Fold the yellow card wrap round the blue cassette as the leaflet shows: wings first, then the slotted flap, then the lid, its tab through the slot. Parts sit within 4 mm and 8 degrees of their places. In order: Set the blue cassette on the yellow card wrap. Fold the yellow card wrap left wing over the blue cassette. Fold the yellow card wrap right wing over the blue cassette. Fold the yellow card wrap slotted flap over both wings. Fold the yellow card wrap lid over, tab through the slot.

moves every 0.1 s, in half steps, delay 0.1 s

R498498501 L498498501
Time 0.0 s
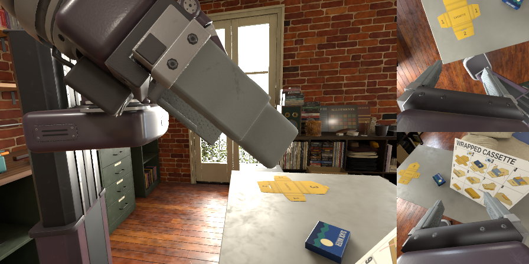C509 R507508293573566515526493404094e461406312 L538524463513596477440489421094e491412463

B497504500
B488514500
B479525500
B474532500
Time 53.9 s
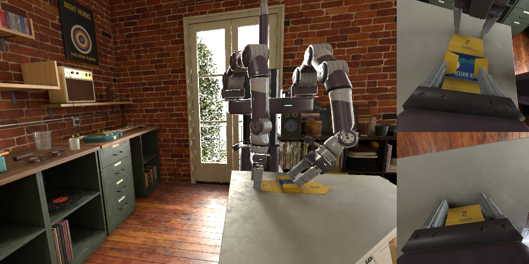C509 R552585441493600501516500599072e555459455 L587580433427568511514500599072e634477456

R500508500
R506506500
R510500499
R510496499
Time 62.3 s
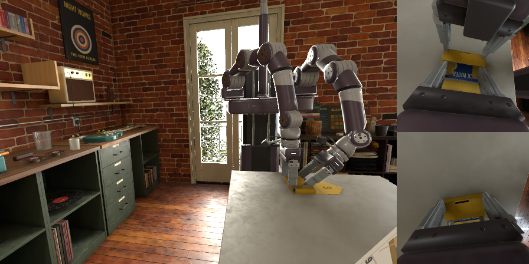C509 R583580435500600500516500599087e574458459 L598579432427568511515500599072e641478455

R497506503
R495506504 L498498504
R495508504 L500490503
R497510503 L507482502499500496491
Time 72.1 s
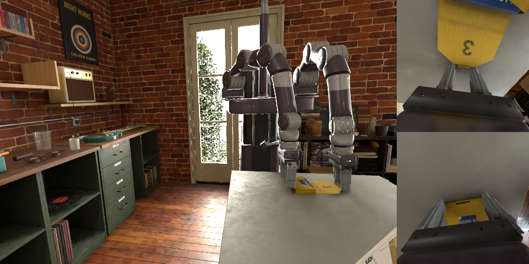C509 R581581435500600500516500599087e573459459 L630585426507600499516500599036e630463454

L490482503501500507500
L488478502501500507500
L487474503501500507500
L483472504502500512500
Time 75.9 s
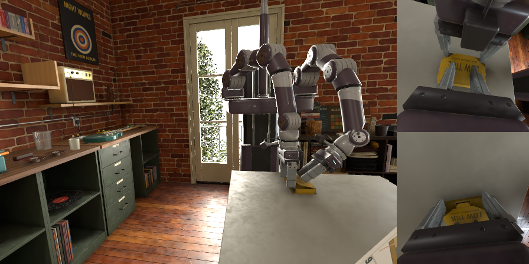C509 R581581435500600500517500599087e573459459 L594577432426566512516500599036e639476454

hold
hold
hold
L498496501
hold
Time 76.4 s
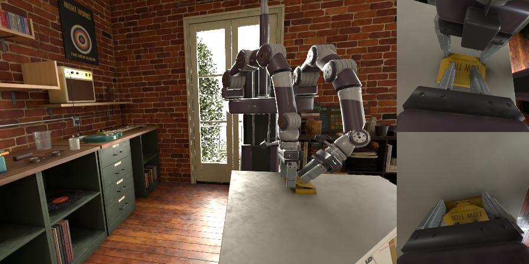C509 R581581435500600500517500599087e573459459 L594577432426566512516500599036e639476454

hold
hold
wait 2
L498500504
hold
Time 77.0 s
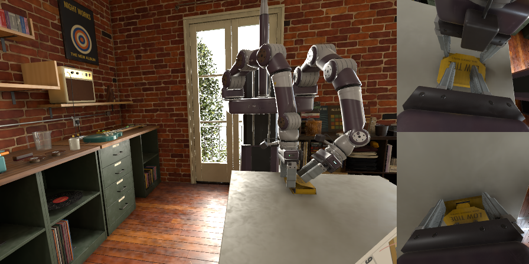C509 R581581435500600500517500599087e573459459 L594577432426566512516500599036e639476454

L498500501
hold
hold
L498502501
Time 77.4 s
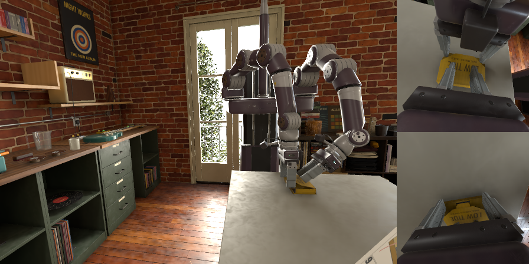C509 R581581435500600500517500599087e573459459 L594577432426566512516500599036e639476454

L498504501
hold
hold
hold
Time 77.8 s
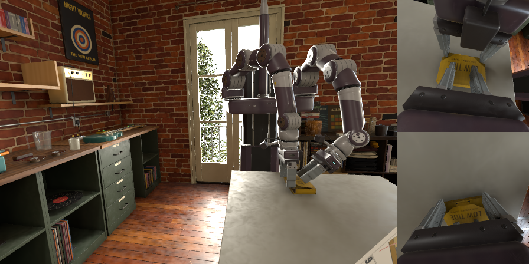C509 R581581435500600500517500599087e573459459 L594578432426566512516500599036e639477454

R500508503 L501500502
R503506503 L503500500
R505506503 L503500500
R507506502 L503500500
hold
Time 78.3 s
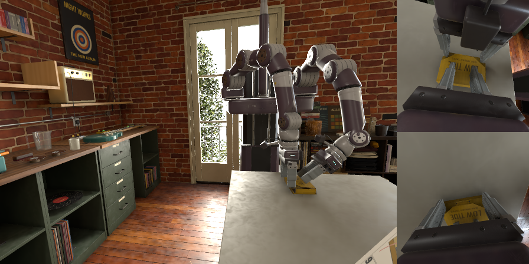C509 R582581434500600501517500599087e574459459 L594578432426566512516500599036e639477454

L501500502
hold
hold
R500506503
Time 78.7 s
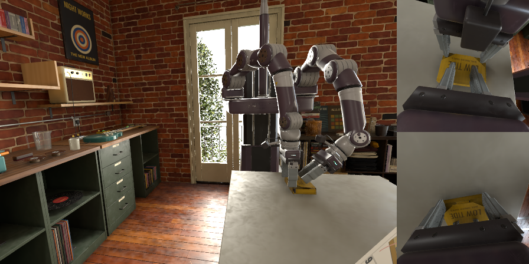C509 R582581434500600501517500599087e574459459 L595578432426566512516500599036e639477454

hold
hold
R500506503 L501500502
hold
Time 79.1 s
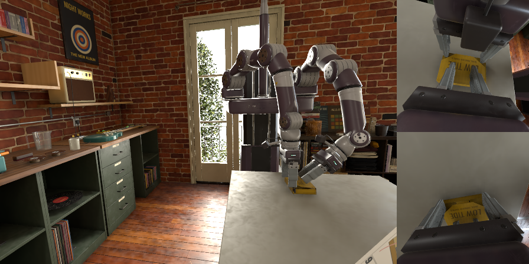C509 R582581434500600501517500599087e574459459 L595578432426566512516500599036e640477454

L498502501
R500506503 L498504501
L500504503
L500506503
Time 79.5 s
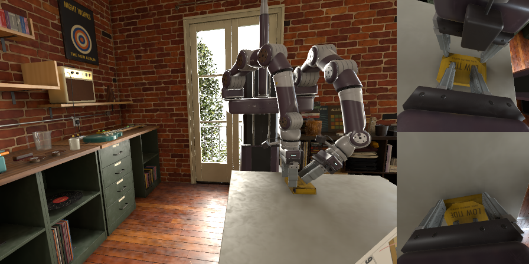C509 R583581434500600501517500599086e574459459 L595578432425566512516500599036e640477454

L500508503
hold
L498506504
L497498503
